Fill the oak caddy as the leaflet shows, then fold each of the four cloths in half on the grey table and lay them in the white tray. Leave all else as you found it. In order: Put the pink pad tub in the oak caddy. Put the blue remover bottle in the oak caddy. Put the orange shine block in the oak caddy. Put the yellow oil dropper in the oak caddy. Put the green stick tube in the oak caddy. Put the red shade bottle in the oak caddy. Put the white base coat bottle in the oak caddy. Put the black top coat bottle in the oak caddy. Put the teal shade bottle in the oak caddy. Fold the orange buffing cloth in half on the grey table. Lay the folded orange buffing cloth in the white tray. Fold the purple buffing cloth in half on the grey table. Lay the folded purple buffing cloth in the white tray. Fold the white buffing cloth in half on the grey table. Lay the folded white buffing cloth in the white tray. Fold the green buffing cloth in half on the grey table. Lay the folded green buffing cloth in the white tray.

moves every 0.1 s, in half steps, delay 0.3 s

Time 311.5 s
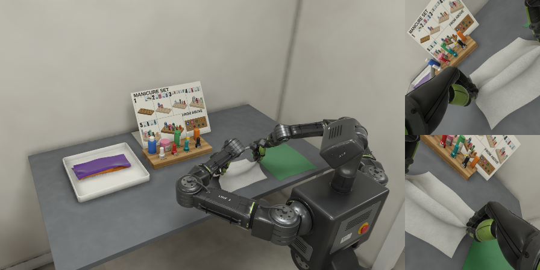C531 R574721572500600501441499581000t516537625i521551625m504549626r488546622l472549609e666672562 L532723544500600499544499410000t514459624i521452625m503449626r488453621l473451610e496682460

R511446482500500500500 L511446480e500476496
R513450479 L513450479e499478494
R515452478499500498500 L514452476
R514458476496500498500 L516456475499500498500
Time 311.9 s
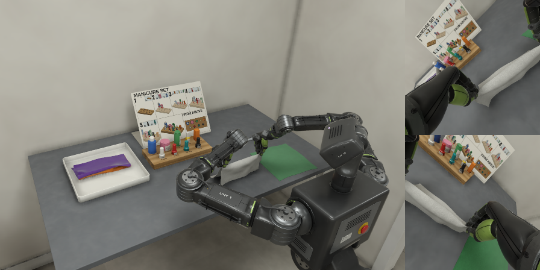C531 R576710570500600500441500581000t516537625i521551625m504549626r488546622l472549609e667665561 L533712542500600499544499410000t514459624i521452625m503449626r488453621l473451610e496676460

R512464477496500498500 L515464478496500498500
R512474481 L512474481
R508482486499500498500 L510484485497500499500
R505490493 L505492493497500499500
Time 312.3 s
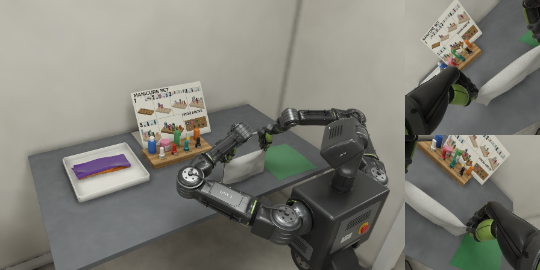C531 R578701565501600499441501581000t516537625i521551625m504549626r488546622l472549609e669661559 L536703538501600499544499410000t514459624i521452625m503449626r488453621l473451610e496671459

R502496496499500498500 L502496496
hold
hold
hold
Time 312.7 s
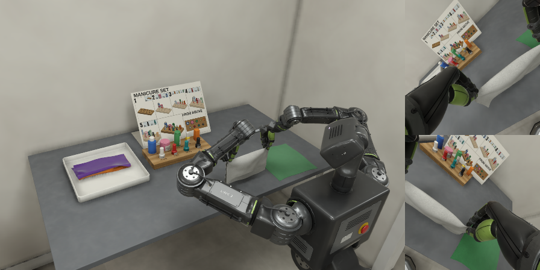C531 R580697562502600498441503581000t516537625i521551625m504549626r488546622l472549609e669659559 L537700535501600497544497410000t514459624i521452625m503449626r488453621l473451610e497669459

hold
hold
hold
hold
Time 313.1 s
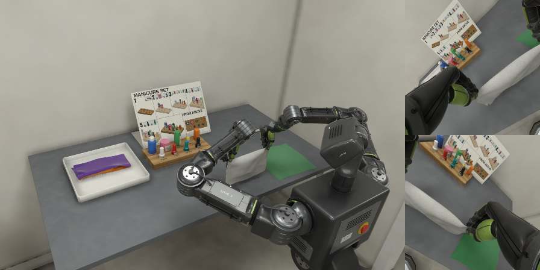C531 R580697562502600497441504581000t516537625i521551625m504549626r488546622l472549609e669659559 L538700535501600497544496410000t514459624i521452625m503449626r488453621l473451610e497669459

hold
hold
hold
hold
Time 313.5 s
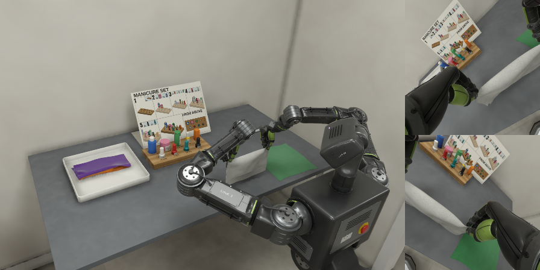C531 R580697562502600497441504581000t516537625i521551625m504549626r488546622l472549609e669659559 L538700535501600497544496410000t514459624i521452625m503449626r488453621l473451610e497669459

hold
hold
hold
hold
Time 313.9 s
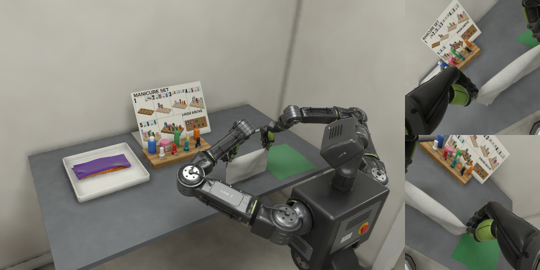C531 R580697562502600497441504581000t516537625i521551625m504549626r488546622l472549609e669659559 L538700535501600497544496410000t514459624i521452625m503449626r488453621l473451610e497669459

R500508500 L500508500
R498518501497500499500 L498518501499500498500
R498530504 L496530505496500498500
R495536507496500498500 L494534510496500498500
R492536514495500496500 L492536514495500499500
R488534519494500497500 L488534519494500497500
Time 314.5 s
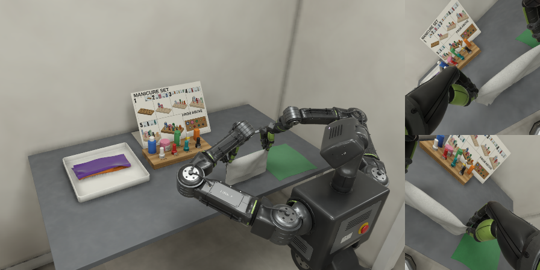C531 R580700563503600497441504581000t516537625i521551625m504549626r488546622l472549609e669660559 L537702535502600496544496410000t514459624i521452625m503449626r488453621l473451610e496670459

R487532521494500497500 L487532521494500497500
R485530522493500495500 L486530524494500497500
R486530524494500494500 L486530524494500497500
R486528524495500496500 L484528525494500497500e506510515
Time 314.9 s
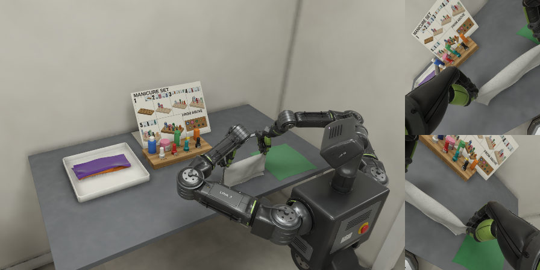C531 R578708566505600493441509581000t516537625i521551625m504549626r488546622l472549609e667664560 L535710538504600492543491410000t514459624i521452625m503449626r488453621l473451610e497674461

R483528523494500497500 L484528525494500497500e510504517
R484528525494500497500e475512501 L484528525494500497500e509508520
R486530524494500494500 L484528525494500497500
R484522525495500496500 L485524527494500497500
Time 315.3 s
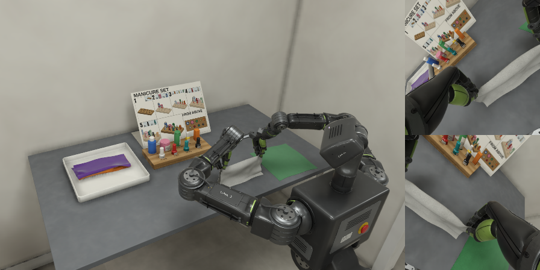C531 R575714571509599488442515580000t516537625i521551625m504549626r488546622l472549609e663667561 L532717543507599486543485411000t514459624i521452625m503449626r488453621l473451610e498677464

R486530524493500495500 L484530525494500497500
R485528527494500497500 L484528525494500497500
R484528525495500496500 L484528525494498497500
R484528525495500496500 L484526525494500497500
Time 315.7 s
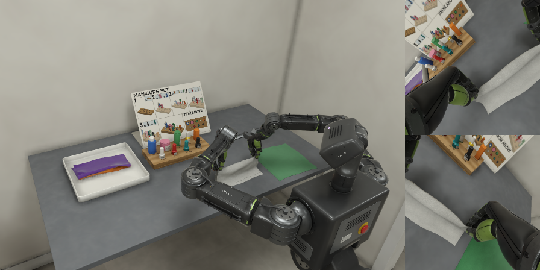C531 R571721577513598483442521579000t516537625i521551625m504549626r488546622l472549609e657670562 L529723549509598481543478412000t514459624i521452625m503449626r488453621l473451610e500679468

R484528525494500497500 L484526525494500497500
R484526525494500497500 L484526525494500497500
R486522524495500496500 L486522524495500499500
R487518521495500496500 L487518521495500499500
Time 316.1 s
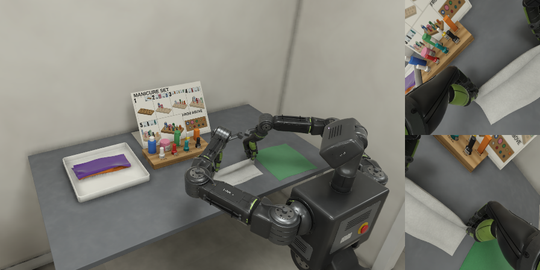C531 R568727583516596478443527578000t516537625i521551625m504549626r488546622l472549609e651674562 L525730555512596475542472414000t514459624i521452625m503449626r488453621l473451610e503682473

R489512518 L489512518496500498500
R493506511499500498500 L493506511
R498502504 L498502504
L500500500
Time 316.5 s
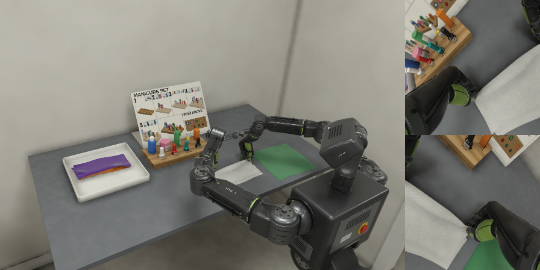C531 R565733588519594473444533576000t516537625i521551625m504549626r488546622l472549609e644678561 L522735560514594470541467415000t514459624i521452625m503449626r488453621l473451610e508685479

hold
hold
R500496500501500502500t502522492i498489496m501493496r500501500 Lt504483493m501507496r500499500
R500494500504500502500t501511496i499499499m500502499r499509502l498508501 L500496500504500502500t503493497i500500499m501499498r499491502l498493501
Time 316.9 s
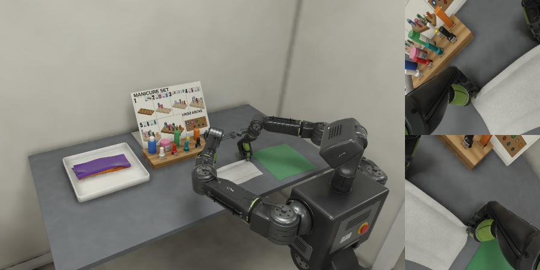C531 R563734590520594473444534576000t516537625i521551625m504549626r488546622l472549609e641679560 L521736562515594470541466415000t513458623i521452625m503448627r488453621l473451610e509685480

R501492502507500505500t500491500i500515501m499518501r498524503l497519502 L498492501507500505500t502514501i501481502m501488499r499479502l497481502
R499492503511500507500t500477500i501525501m500529500r499532501l500531500 L498490501510500506500t502529501i501472501m501476500r500472500l500469500
R499492503512500509500t499473500i500527500m500523499r500522499l502525499 L499490503514500508500t501530502i501472501m500474500r500475499l501475499
R498490504513500511500t499482500m501514499r502508498l503515498e518492503 L498490504517500509500t500518500i499482499r501485498
R499492505516500512500m500507499r501505498l502506499e518488503 L497492502518500508500i499492499r501493499l501494499
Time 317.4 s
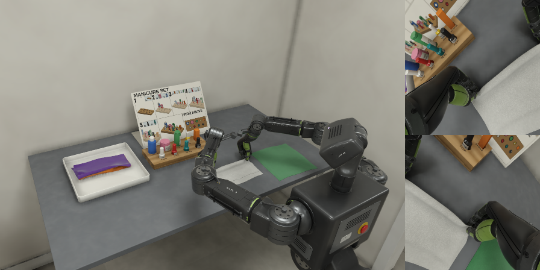C531 R563733590518595475444531577001t516538624i521554626m504554626r486557624l470557611e643678560 L521736563513595472542469414000t514459623i521448625m504444625r487444623l471443611e509685479

R498494504516500512500t500498500r501504499e518496503 L497494502517500506500l501497499
R498498501515500510500 L498498504516500507500r500499500
R500500500513500511500m500501500 L499500503517500509500
R500502500513500511500 L500502500516500507500e489504485
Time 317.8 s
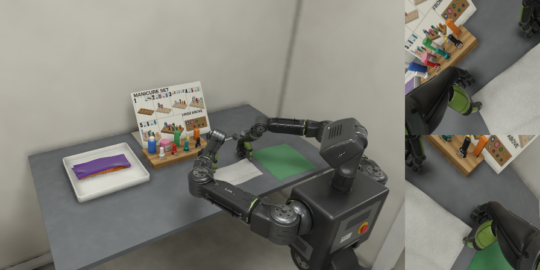C531 R562732592511598485442518579052t515512625i521581626m504579626r487578622l472583609e647676561 L520734564508598483543482412053t515487624i521419626m504419626r487419622l472418610e505685476

R502504499512500509500 L499504498513500506500
R501504497508500507500 L501502497509500504500
R502502499 L502504496505500501500
R502500499
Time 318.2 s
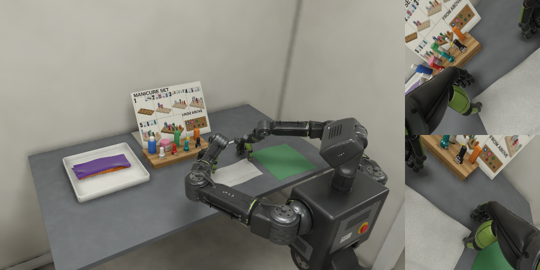C531 R562732593504600495441507581054t515512624i521581626m504581625r488582622l473584609e651677562 L519734565503600494544493410054t515488624i521418625m504419625r488418622l473416609e503686472

L502500499501500502500
R501498497
hold
hold
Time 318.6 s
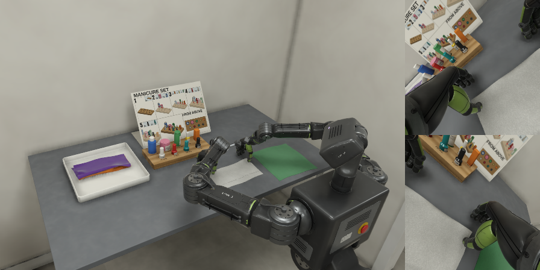C531 R562733593500600499441500581054t515512624i521581626m504581625r488582622l473584609e653678562 L519736565501600500544500410054t515488624i521418625m504419625r488418622l473416609e502687471

hold
hold
L501496497
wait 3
R496502500 L496502498
R491508501 L494506497
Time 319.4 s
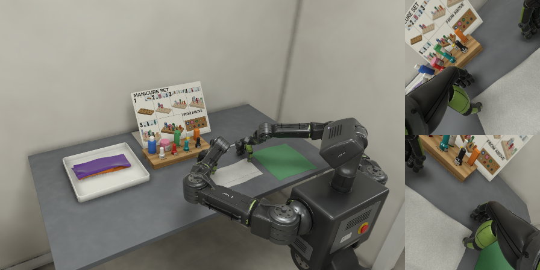C531 R562733593500600499441501581054t515512624i521581626m504581625r488582622l473584609e653678562 L519736565500600500544500410054t515488624i521418625m504419625r488418622l473416609e502687471

R491510501 L494508497
R496506500 L496506498
R500504500503500501500 L501504497
R502502499 L502502499
L502500499
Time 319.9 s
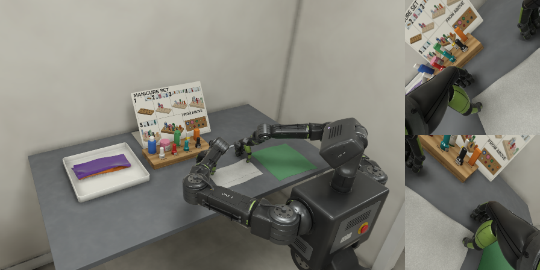C531 R560735593500600499441501581054t515512624i521581626m504581625r488582622l473584609e651679562 L518737565500600500544500410054t515488624i521418625m504419625r488418622l473416609e501688470

hold
Rt500501500
hold
hold
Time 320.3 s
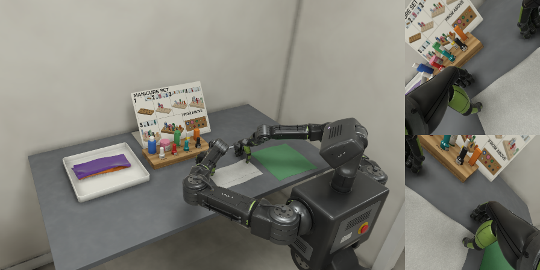C531 R560736594500600500441500581054t515512624i521581626m504581625r488582622l473584609e651679562 L518738565500600500544500410054t515488624i521418625m504419625r488418622l473416609e501688470

R504500495 L504498495
R507498492 L505498493
R510498490 L507498492
R512498489 L509498488
R513498486t500499500 L511498487
R512498484t500498500 L511498487
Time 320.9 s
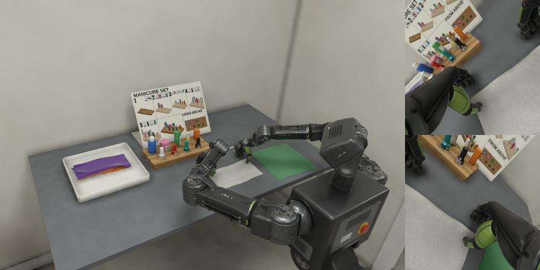C531 R560736593500600500441500581053t515514624i521581626m504581625r488582622l473584609e652679562 L518738564500600500544500410054t515488624i521418625m504419625r488418622l473416609e501688470

R512498484 L511498487
R513498486 L511498487
R511498487t500498500 L512498489
R511498487e507494500 L510498490
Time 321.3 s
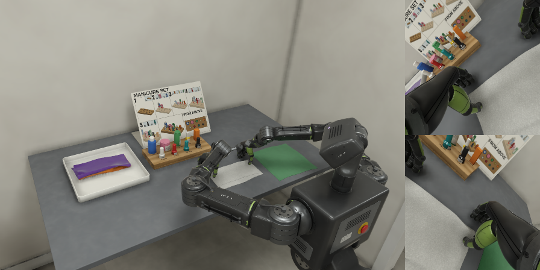C531 R563736590500600500441500581053t515513624i521581626m504581625r488582622l473584609e654679562 L521738562500600500544500410054t515488624i521418625m504419625r488418622l473416609e500689468

R510498490e504490500 L508498491
R507498492e504498500 L507498492e498496497
R505498493e501504502 L505498493e498492501
R504498495 Le500496500
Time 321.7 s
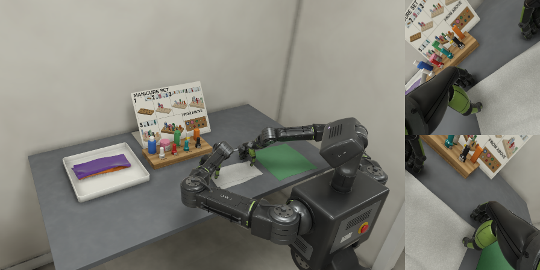C531 R565736587500600500441500581054t515512624i521581626m504581625r488582622l473584609e657679563 L523738560500600500544500410054t515488624i521418625m504419625r488418622l473416609e500689467

hold
hold
hold
hold
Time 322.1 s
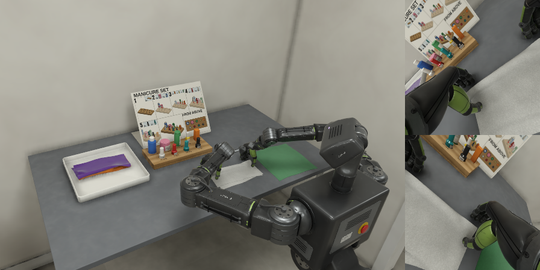C531 R566736586500600500441500581054t515512624i521581626m504581625r488582622l473584609e658678563 L523738559500600500544500410054t515487624i521418625m504419625r488418622l473416609e499688467

hold
Rt499499501 L502498499
L502500499
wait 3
Rt499499499 L502498496t500512500i500490500m500490500r500490500l500493499
L504498495t500514500
L505498493t500514500
L506498490
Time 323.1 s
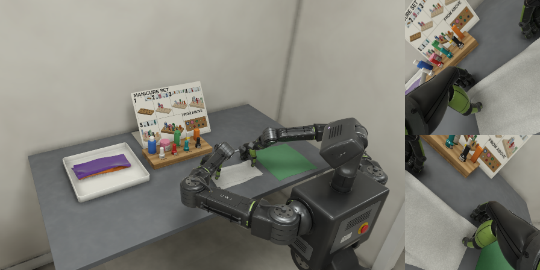C531 R566736586500600500441500581054t515512625i521581626m504581625r488582622l473584609e658678563 L523738559500600500544500410054t515487624i521418625m504419625r488418622l473416609e500688467

Rt499500500 L506498490
L508498491
L508498491t501499500
L507498492t501498500
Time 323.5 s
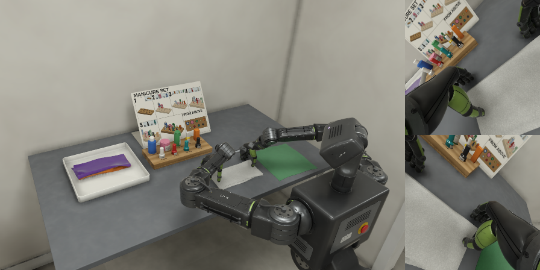C531 R566736586500600500441500581054t515512624i521581626m504581625r488582622l473584609e658678563 L524738558500600500544500410078t515501624i521409625m504409625r487409622l472409608e499688466

L507498492t501497500
L507498492t500497499
L505498493
L505498493t500498500
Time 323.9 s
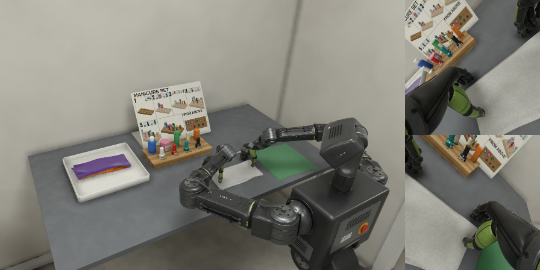C531 R566736586500600500441500581054t515512624i521581626m504581625r488582622l473584609e658678563 L525738556500600500544500410078t515502624i521409625m504409625r487409622l472409608e499688465

hold
hold
hold
R499496498t500502500i500499500m500499500r500494500l500494500 L500494500497500499500t500487500i500512500m500512500r500512500l500508501
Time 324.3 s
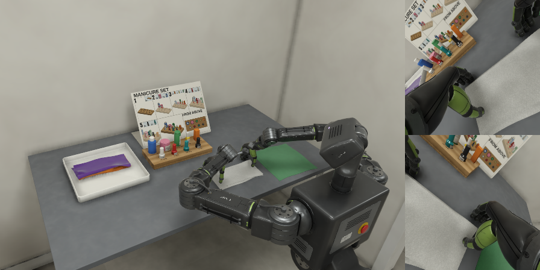C531 R566736586500600500441500581054t515512624i521581626m504581625r488582622l473584609e658678563 L527738554500600500544500410075t515499624i521409625m504409625r487409622l472409608e498688465

R499494498497500499500t501509500i500496500m500498500 L498490501496500498500
R498492501496500498500t500502500i500499500m500499500 L494490506496500498500t500488500i500511500m500512500r500512500l500507501
R498492501496500498500t501509499i500495499m500497499r500497500l500497500 L489492513495500499500t500498500i500501500m500501500r500505500l500505500
R498494501t499500500i500497500m500497500r500501500l500501500 L487494517495500499500t500492499i500504499m500502499r500505500l500506500
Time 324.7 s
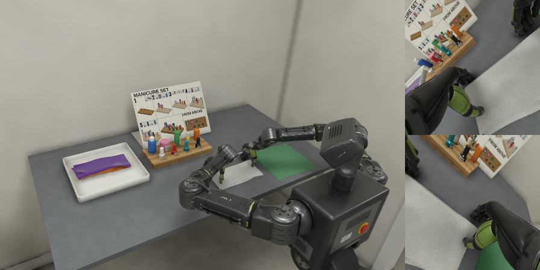C531 R566736586500600500441500581054t515512624i521581626m504581625r488581622l473583609e658678563 L527738554500600500544500410074t515498624i521409625m504409625r487409622l472410608e498688465

R499498503497500499500t500506500i500496500m500498500r500498500l500498500 L488498516496500498500t499500500i500501500m500501500r500504500l500506500
R499502503t500498500i501500500m500499500r500502500l500502500 L491500512496500498500t500493499i500506499m500505499r500504500l500505500
R500502500499500498500t500498500m500499500 L496504505t500501500i500499500m500500501r500499500l500499500
R500502500i500501500 L498504501t500493500i500503500m500501500r500497500l500497500
